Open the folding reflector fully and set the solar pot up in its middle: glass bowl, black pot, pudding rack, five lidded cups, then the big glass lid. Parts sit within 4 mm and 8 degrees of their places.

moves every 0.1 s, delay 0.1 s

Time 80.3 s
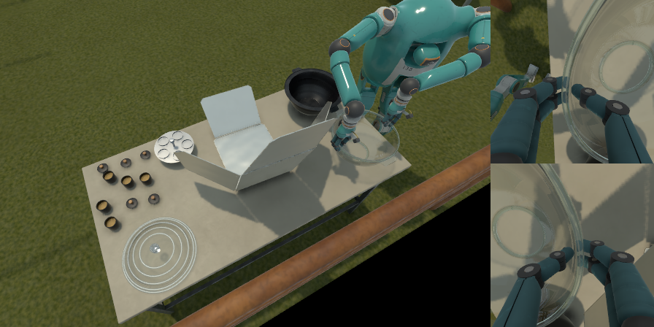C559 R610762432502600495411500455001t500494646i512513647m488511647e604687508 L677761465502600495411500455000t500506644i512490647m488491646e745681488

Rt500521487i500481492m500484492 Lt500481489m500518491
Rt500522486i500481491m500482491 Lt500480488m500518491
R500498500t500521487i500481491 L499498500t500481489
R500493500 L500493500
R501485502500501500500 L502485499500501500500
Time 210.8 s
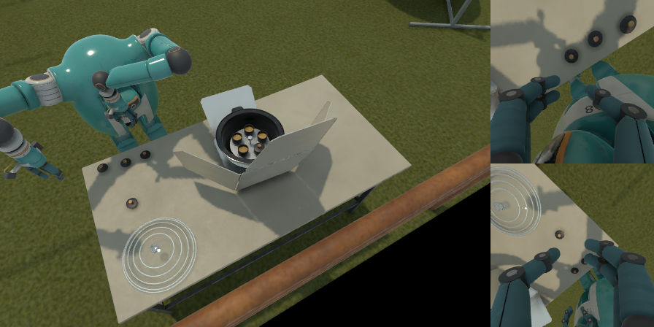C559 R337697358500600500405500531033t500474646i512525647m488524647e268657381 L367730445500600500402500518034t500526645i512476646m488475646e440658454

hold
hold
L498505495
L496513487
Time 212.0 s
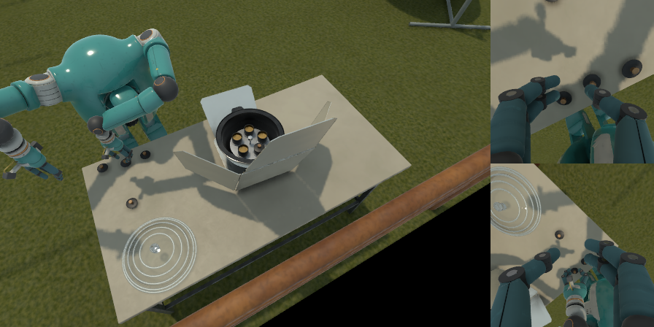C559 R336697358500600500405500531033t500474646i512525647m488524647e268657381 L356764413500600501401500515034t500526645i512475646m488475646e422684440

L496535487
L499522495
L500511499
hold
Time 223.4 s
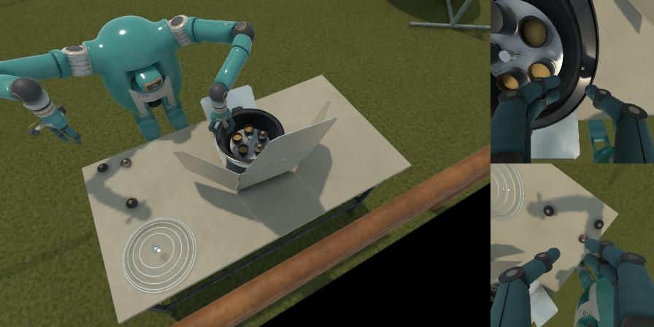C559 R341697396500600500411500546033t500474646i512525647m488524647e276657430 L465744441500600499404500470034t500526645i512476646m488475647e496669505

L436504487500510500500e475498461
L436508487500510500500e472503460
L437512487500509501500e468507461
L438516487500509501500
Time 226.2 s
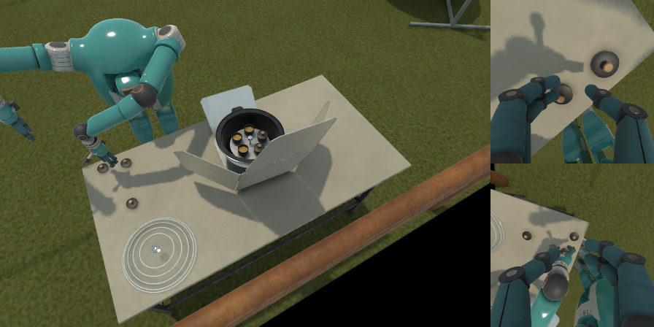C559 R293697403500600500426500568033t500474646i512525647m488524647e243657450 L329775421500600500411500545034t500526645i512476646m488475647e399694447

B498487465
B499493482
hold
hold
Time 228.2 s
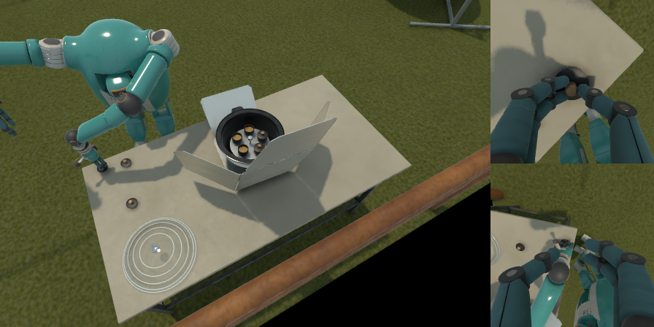C559 R278697409500600500433500574033t500474646i512525647m488524647e229657463 L315789424500600500415500552010t500515645i512488647m488488647e381703444

Lt500498499i500502499m500502499
Lt500493497i500504497m500506497
Lt500490496i500505497m500508497
hold
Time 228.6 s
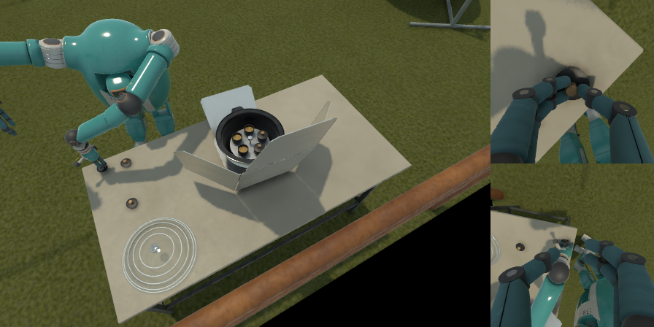C559 R278697409500600500433500574033t500474646i512525647m488524647e229657463 L315789424500600500415500552008t500514645i512490646m488489646e381703444

hold
L500494500
L500488500
L501481500m500506498
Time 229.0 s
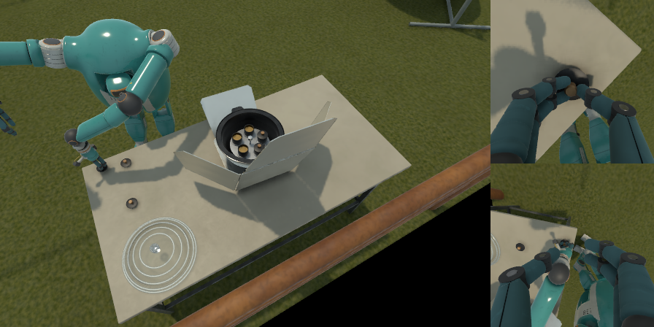C559 R278697409500600500433500574033t500474646i512525647m488524647e229657463 L315787424500600500415500552007t500514645i512490646m488490646e382702444

L501477500
L500479500
L499487501
L500493500
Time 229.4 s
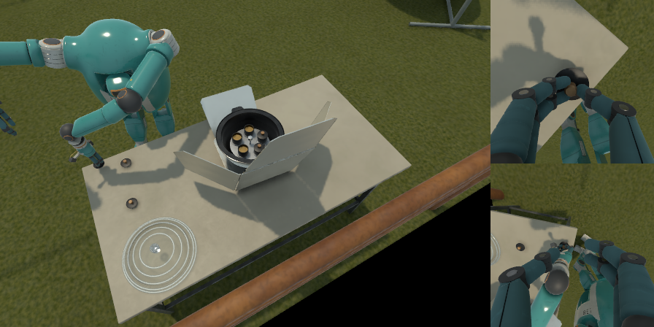C559 R278697409500600500433500574033t500474646i512525647m488524647e229657463 L315779424500600500415500552007t500514645i512490646m488490646e384696442

hold
L500500500
hold
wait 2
B502500505
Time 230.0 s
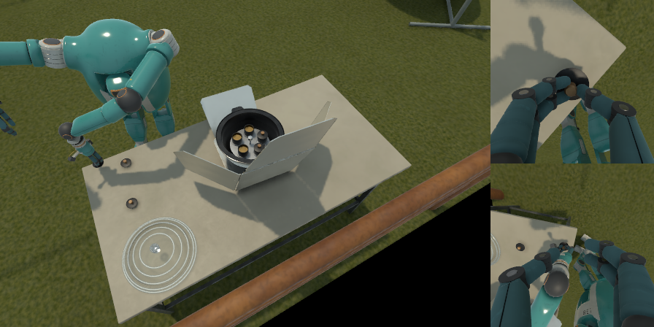C559 R278697409500600500433500574033t500474646i512525647m488524647e229657463 L315778424500600500415500552007t500514645i512490646m488490646e384695442

B505501518
B509501531
B511500535
B508500524
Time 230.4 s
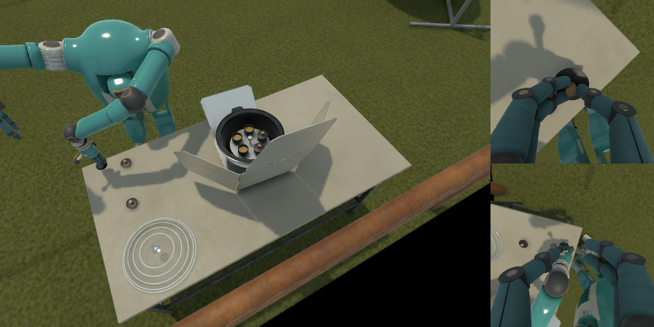C559 R286697402500600500428500570033t500474646i512525647m488524647e233657455 L322778420500600500411500546007t500514645i512490646m488490646e388695442

B503501512
B500504516
B500509532
B500513548
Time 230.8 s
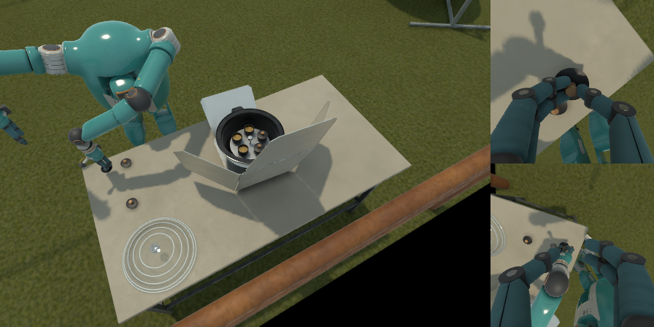C559 R294697397501600500424500565033t500474646i512525647m488524647e238657446 L329778417500600500409500541007t500514645i512490646m488490646e394695442

B501515558
B501515561
B501514555
B501511544
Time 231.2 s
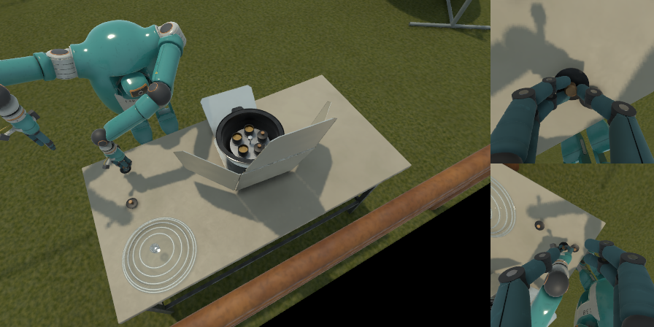C559 R326697390500600500413500549033t500474646i512525647m488524647e263657426 L357778416500600500403500523007t500514645i512490646m488490646e416695455

B501507528
hold
hold
hold
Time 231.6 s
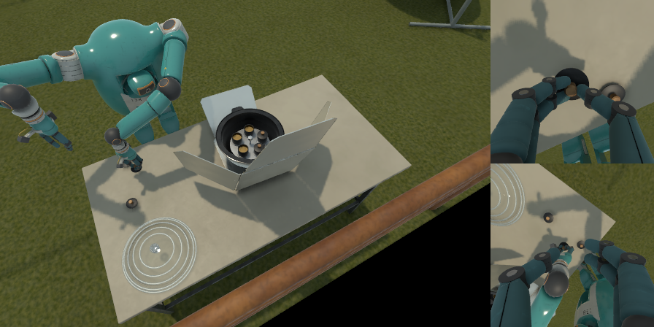C559 R335697389500600500411500545033t500474646i512525647m488524647e270657421 L364778416500600500402500518007t500514645i512490646m488490646e421695458

hold
hold
hold
hold
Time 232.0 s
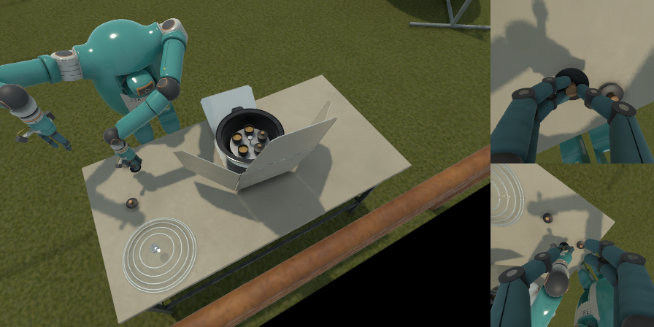C559 R334697389500600500411500545033t500474646i512525647m488524647e269657422 L363778416500600500402500518007t500514645i512490646m488490646e420695458

L505497502500499500500
L514493504500498500500
L527486507500496500500
L539480512500495500500
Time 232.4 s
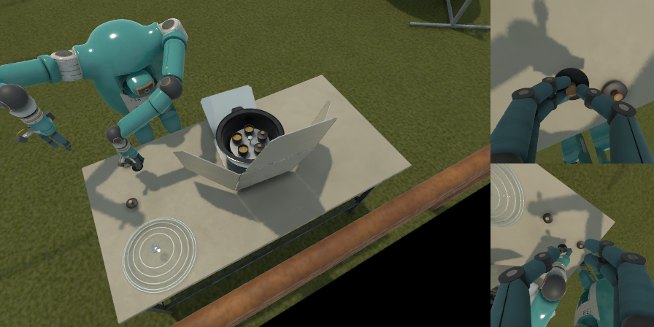C559 R334697389500600500411500545033t500474646i512525647m488524647e269657422 L367776418500600500401500516007t500514645i512490646m488490646e424694458

L548476515500494500500i500506498
L553473517501493500500t500491497m500507497
L554472518501492500500t500490496i500507497m500508497
L555472518501492500500t500489495i500508497m500509496
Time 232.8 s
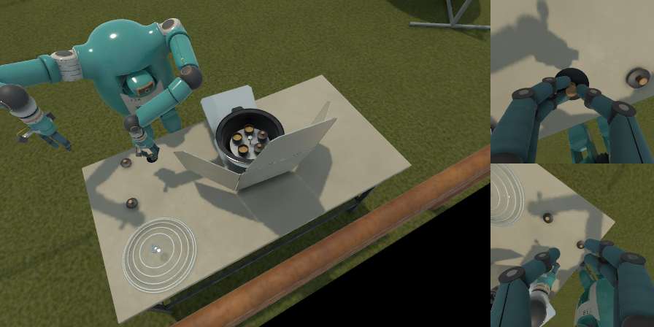C559 R334697389500600500411500545033t500474646i512525647m488524647e269657422 L389765424500600500400500506007t500513645i512490646m488490646e445684462

L555473517501493500500
L556475516501493500500
L558477514500492500500
L559478512500492500500e536482538
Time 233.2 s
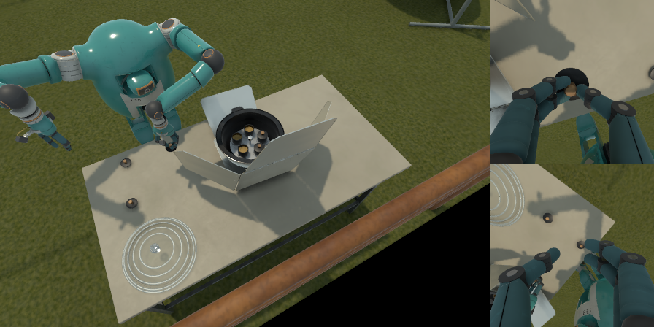C559 R334697389500600500411500545033t500474646i512525647m488524647e269657422 L414753431500600500400500494006t500513644i512490646m488490646e467675475

L560480509501492500500
L561482506501492499500
L562485504501492499500
L563487502501492500500
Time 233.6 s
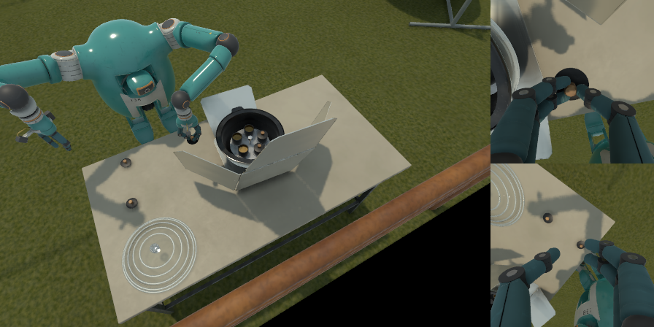C559 R334697389500600500411500545033t500474646i512525647m488524647e269657422 L440745435500600500402500482006t500513644i512490646m488490646e482669492

L564489500500492500500
L563491499500492499500
L564492498500492499500e507498516
L563494497500492499500
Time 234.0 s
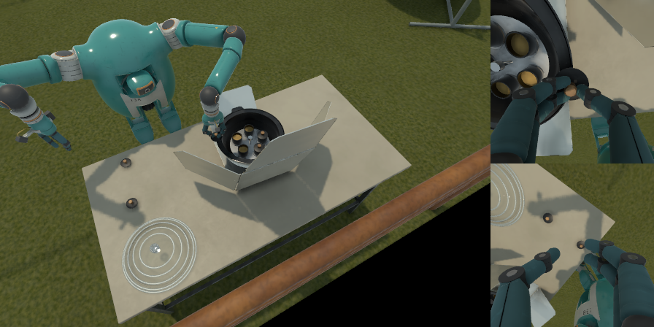C559 R334697389500600500411500545033t500474646i512525647m488524647e269657422 L468740434500600500405500470006t500513644i512490646m488490646e489669504

L559500497500492499500
L551509497500493500500
L535522498500496500500
L519532499500498499500
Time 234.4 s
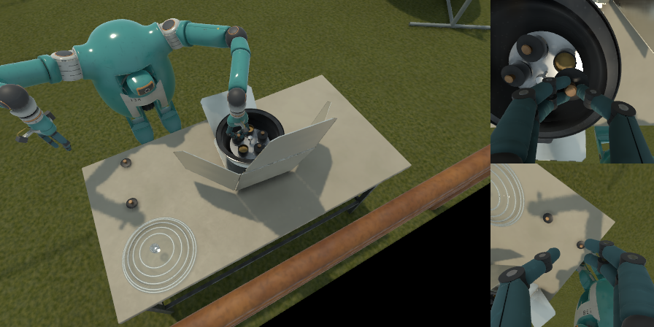C559 R334697389500600500411500545033t500474646i512525647m488524647e269657422 L493742433499600500409499460006t500513644i512490646m488490646e491671507

L507530499
L502519499
L500509500
hold
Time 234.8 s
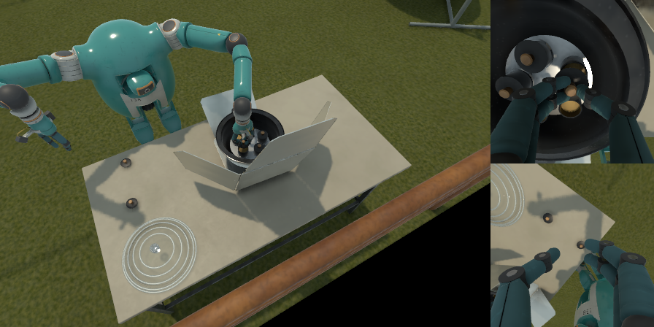C559 R334697389500600500411500545033t500474646i512525647m488524647e269657422 L496753432500600500409500459006t500513644i512490646m488490646e491677505

hold
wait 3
L499500500
hold
hold
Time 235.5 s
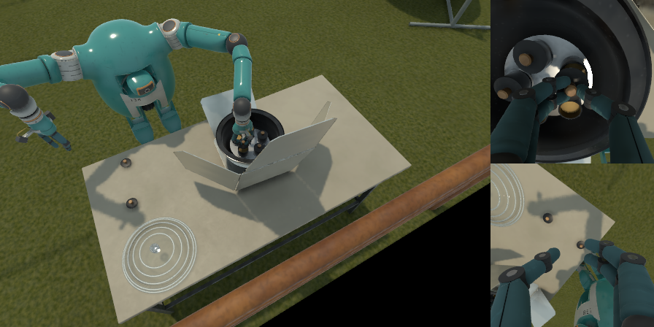C559 R334697389500600500411500545033t500474646i512525647m488524647e269657422 L496753432500600500409500459006t500513644i512490646m488490646e491678505

hold
L499502498
L499506496
L499510497
L500512499
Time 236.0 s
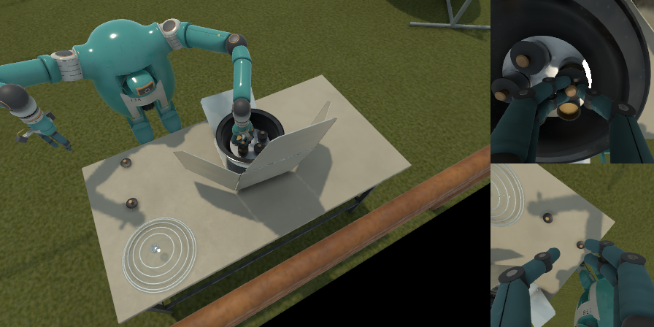C559 R334697389500600500411500545033t500474646i512525647m488524647e269657422 L495754431500600500409500459006t500513644i512490646m488490646e491679504

L500511500
L500509500
L500507500499500500500
L500506500
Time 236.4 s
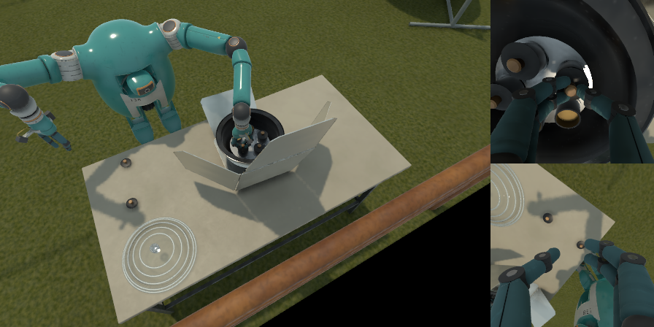C559 R334697389500600500411500545033t500474646i512525647m488524647e269657422 L495759431500600500409500459006t500513644i512490646m488490646e490681503

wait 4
Lt500495498i500505498m500504498
Lt500500501i500501500m500501500
L500501500t500502500i500498500m500498500
Lt500503500i500497500m500497500
Lt500504500i500496500m500496500
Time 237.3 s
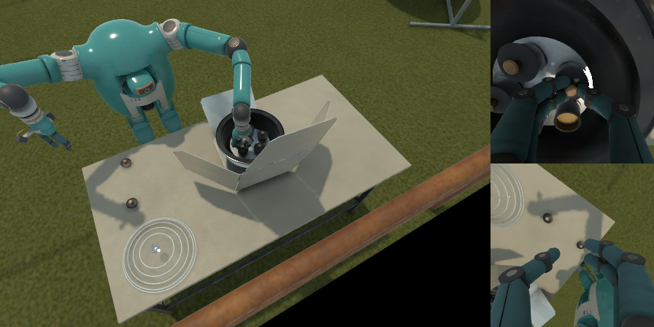C559 R334697389500600500411500545033t500474646i512525647m488524647e269657422 L495760431500600499409500459009t500514645i512488646m488489646e490681503

Lt500509500i500490500m500489500
Lt500513501i500486501m500485501
Lt500512501i500485501m500485501
Lt500504501i500487501m500487501
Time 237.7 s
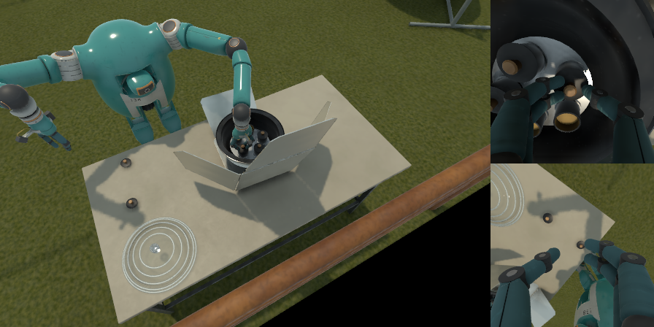C559 R334697389500600500411500545033t500474646i512525647m488524647e269657422 L495760431500600499409500459027t500524645i512480646m488479646e490682503

Li500491500m500491500
Li500496500m500496500
L500500500i500503500m500503500
L500495500i500505500m500506500
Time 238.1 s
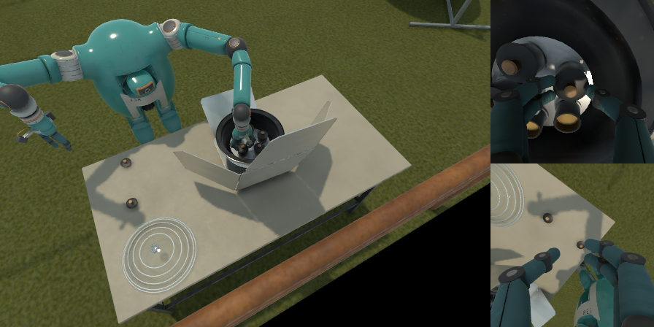C559 R334697389500600500411500545033t500474646i512525647m488524647e269657422 L495760431500600499409500459039t500526646i512470646m488470646e491682503

L500487500i500505500
L494473501500501500500e500483503
L483460502500502500500
L467463504500505500500
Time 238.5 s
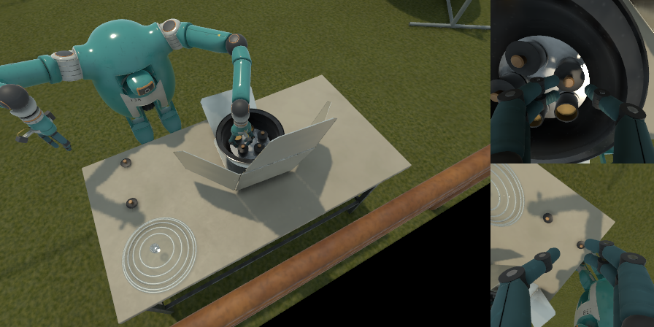C559 R334697389500600500411500545033t500474646i512525647m488524647e269657422 L493752431500600499408500460034t500526646i512475646m488475646e491678504

L448480508501508500500
L437496510501509500500
L434503509500510501500
L434505509500510501500e493495487
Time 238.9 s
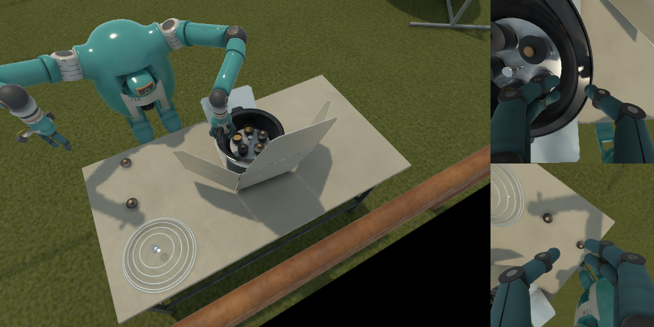C559 R334697389500600500411500545033t500474646i512525647m488524647e269657422 L470745435501600500404501471034t500526646i512475646m488475646e490671506

L434506509500510501500e490495481
L434507508500510501500
L433509506501510500500
L434510503500510500500
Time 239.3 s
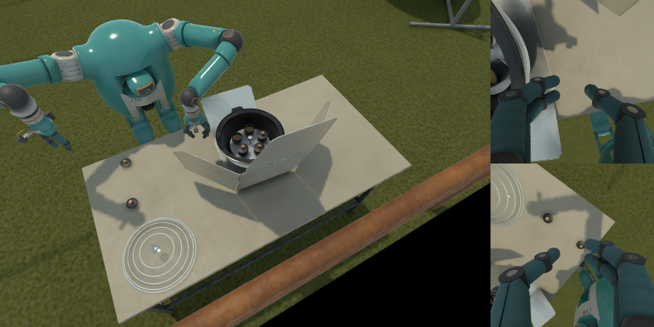C559 R334697389500600500411500545033t500474646i512525647m488524647e269657422 L441747440500600500401500486033t500526646i512475646m488475646e486670499

L434512501500510501500
L434514500500510501500e466507460
L434515498500510501500
L435516495500509500500
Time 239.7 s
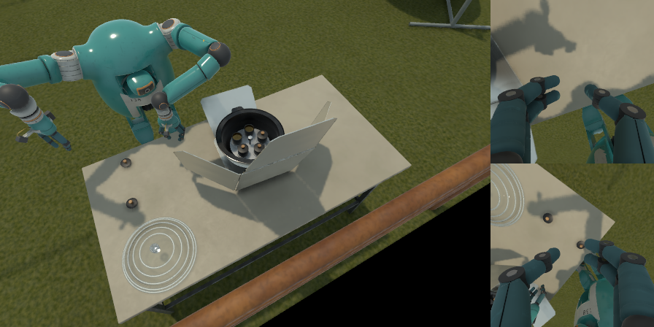C559 R334697389500600500411500545033t500474646i512525647m488524647e269657422 L411753440500600500400500502033t500526646i512475646m488475646e474672482

L436519494500509500500
L437520491500510501500
L437521490500510501500
L437521489499509500500
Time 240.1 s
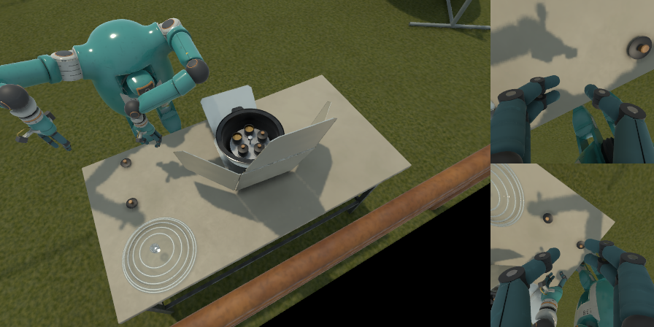C559 R334697389500600500411500545033t500474646i512525647m488524647e269657422 L383761438500600501401500516033t500526646i512475646m488475646e452679465

L437521489499510500500
L439521489500510501500
L442520490500509501500
L453516492499507501500
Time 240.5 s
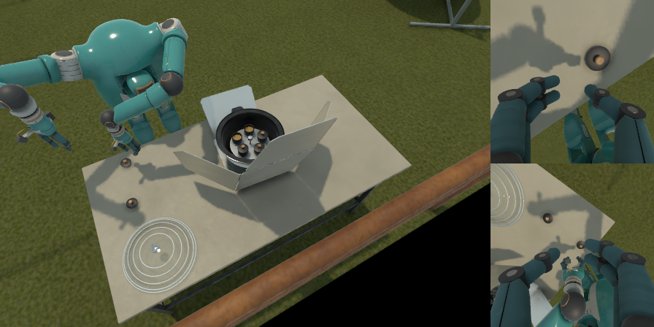C559 R334697389500600500411500545033t500474646i512525647m488524647e269657422 L353772433500600501405500532033t500526646i512475646m488475646e419691458

L468511494499505500500
L483506496
L494502498499501501500
hold
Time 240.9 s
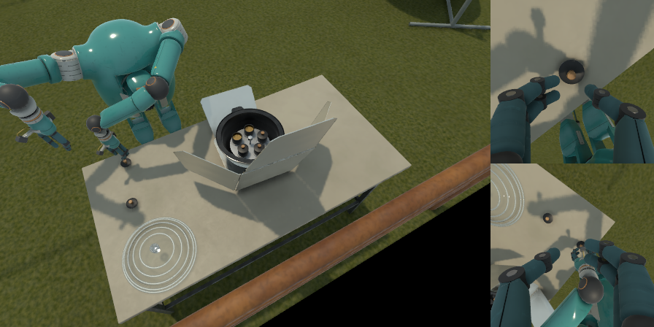C559 R334697389500600500411500545033t500474646i512525647m488524647e269657422 L343775431501600501407500536033t500526646i512475646m488475646e409694458

L501500500
hold
L500505500t500494500i500504500m500504500
L500514500
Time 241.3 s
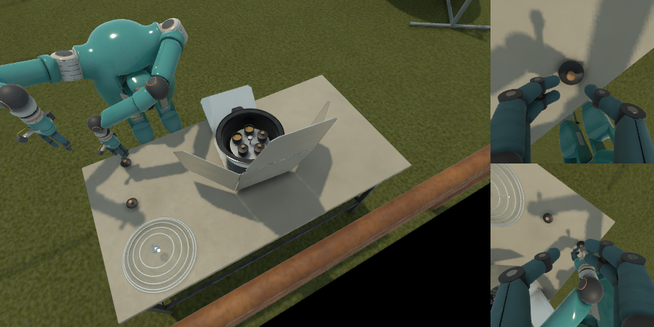C559 R334697389500600500411500545033t500474646i512525647m488524647e269657422 L343775431500600500407500536033t500526646i512475646m488475646e410694458

L499523501i500504500m500504500
L499527501t500494500i500504500m500504500
L500525500t500495500i500504500m500504500
L501518500t500494500i500504500m500504500
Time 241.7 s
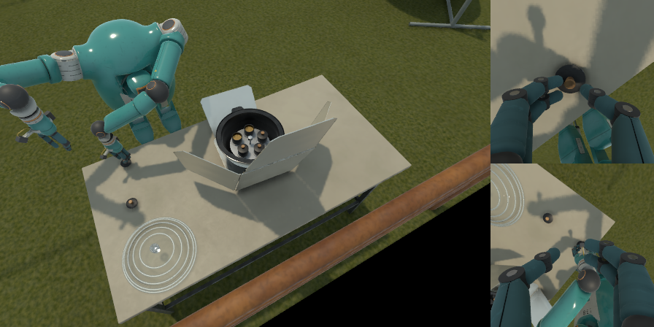C559 R334697389500600500411500545033t500474646i512525647m488524647e269657422 L343785431500600500407500536021t500518646i512480646m488480646e408700459

L500511500t500494500i500504500m500504500
Lt500495500i500504500m500504500
Lt500494499i500504500m500504500
Lt500499499i500504500m500501500
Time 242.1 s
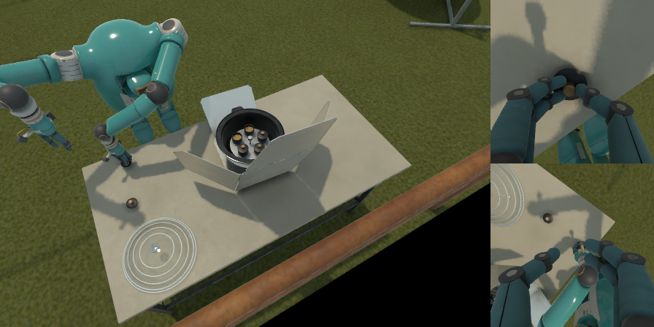C559 R334697389500600500411500545033t500474646i512525647m488524647e269657422 L343789431500600500407500536010t500512646i512485646m488484647e407703460

L500500500i500505500m500499500
Lt500495498i500503499m500504499
Lt500489496i500505498m500507498
L500496500t500491497i500503498m500506498
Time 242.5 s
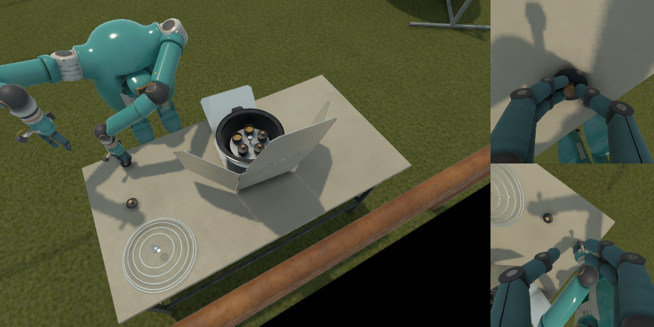C559 R334697389500600500411500545033t500474646i512525647m488524647e269657422 L343789431500600500407500536008t500511645i512487647m488485647e407703460

L501488500t500492497i500504498m500506498
L511479502500498500500t500492497i500505498m500507498
L526471505500495500500i500506498
L539465508500493500500m500508497
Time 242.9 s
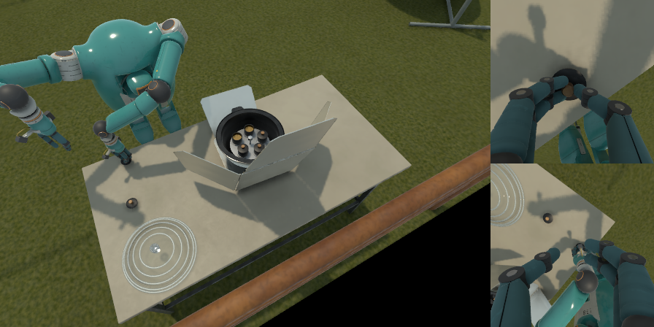C559 R334697389500600500411500545033t500474646i512525647m488524647e269657422 L347783432500600500406500534007t500509645i512487646m488485647e410700459

L549464510501491500500t500491496i500507497m500509497e552467500
L555464511501490500500t500490495i500508497m500510496
L556464511501490500500t500489495i500509497m500511496
L556464512501489500500i500508497
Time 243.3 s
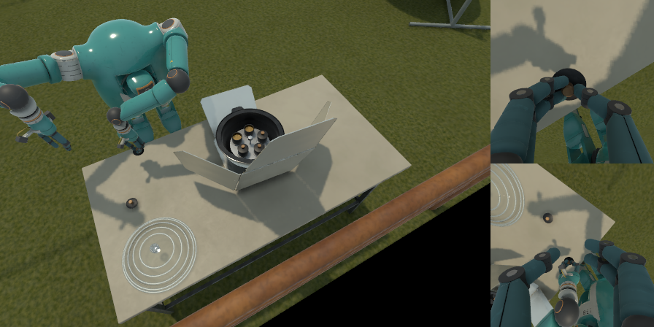C559 R334697389500600500411500545033t500474646i512525647m488524647e269657422 L368767436499600499402500521006t500509645i512487646m488485646e432686459

L556464512501489499500
L557465511501490499500
L558467511501490500500
L558469512501489500500
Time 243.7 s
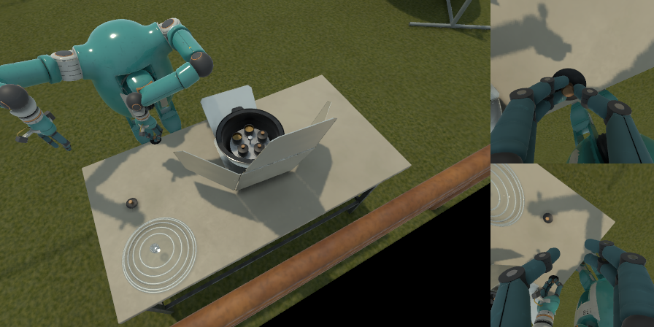C559 R334697389500600500411500545033t500474646i512525647m488524647e269657422 L393751441500600500400500505006t500509645i512487646m488485646e457674469

L560472512501489499500e543479542
L562477512500489499500e540482546
L563481513500489500500e537487550
L564486514501488500500
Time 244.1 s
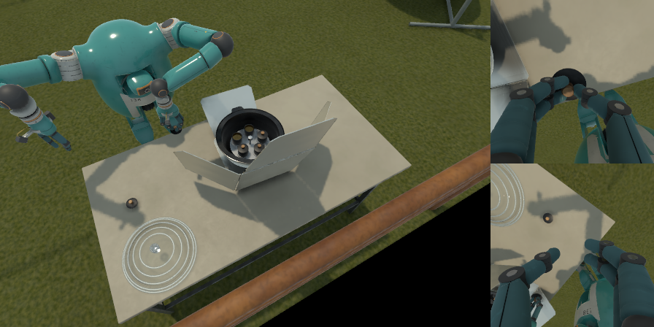C559 R334697389500600500411500545033t500474646i512525647m488524647e269657422 L420740446500600499401500488006t500509645i512487646m488485646e477665487

L565489513501488499500
L565495513501488499500
L566498513500488499500
L566502514500488500500
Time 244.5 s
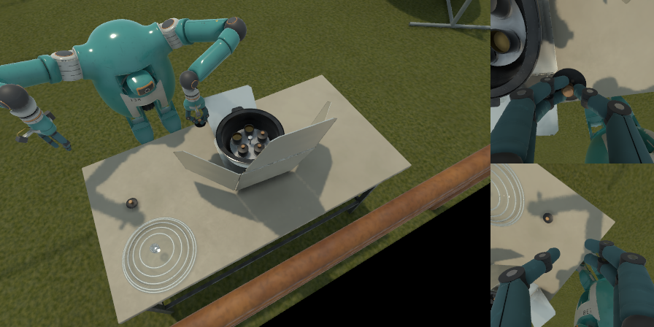C559 R334697389500600500411500545033t500474646i512525647m488524647e269657422 L449736451500600500405500470006t500509645i512487646m488485646e490664509

L566505514500488500500e509501538
L566507513501488499500
L565507513500488499500
L562511513500489499500
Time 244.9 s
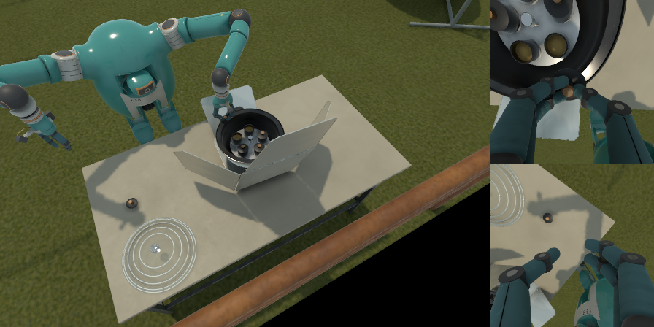C559 R334697389500600500411500545033t500474646i512525647m488524647e269657422 L478738457500600500412500453006t500509645i512487646m488485646e495665527

L557517512500490499500
L544525509500492499500
L527534505500495499500
L512534502500497500500
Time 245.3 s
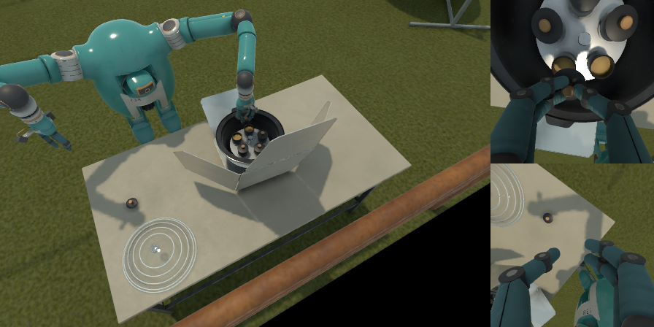C559 R334697389500600500411500545033t500474646i512525647m488524647e269657422 L500747461500600500419500441006t500509645i512487646m488485646e497669534

L503526501500499500500
L501515501
L500507500
hold
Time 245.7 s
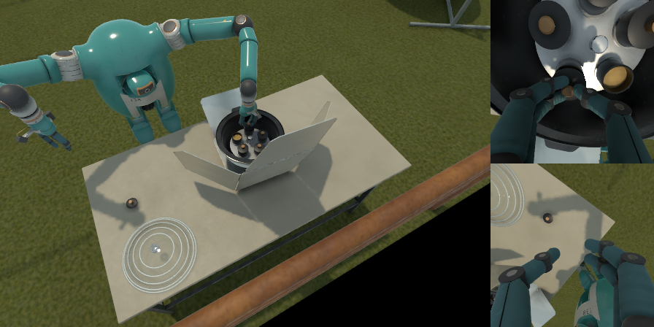C559 R334697389500600500411500545033t500474646i512525647m488524647e269657422 L502757462500600500420500440006t500509645i512487646m488485646e497674532

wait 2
L500500499
L500502497e499497496
L500504498
L500504499
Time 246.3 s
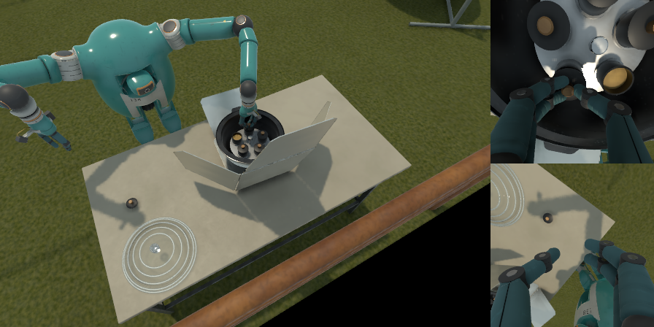C559 R334697389500600500411500545033t500474646i512525647m488524647e269657422 L502758461500600500420500440006t500509645i512487646m488485646e497674531

L501505501
L501505500
L500503500
hold
